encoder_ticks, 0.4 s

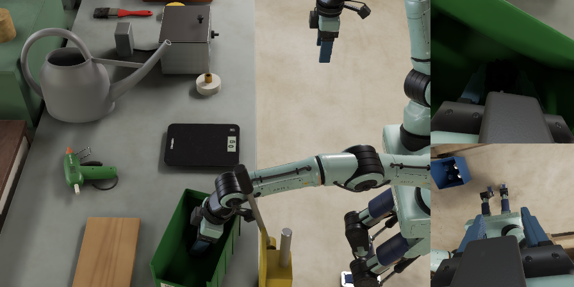R joints -28 4 10 78 -22 103 33, 279 -112 295, 0 0 -100, 0 -100 0, 62. L joints 6 47 -7 40 -8 60 -13, 604 331 39, 38 0 -92, -1 -100 0, 52. Torso joints 296. Camera 499 1141 1262, 4 -68 -73, -100 -4 -2
1731,2090,2164,2941,1801,3224,2420,62,2113,2581,1969,2503,1955,2731,1898,52,296

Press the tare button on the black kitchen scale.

1765,2178,2139,2923,1776,3114,2387,0,2062,2493,1964,2552,1942,2728,1928,52,296
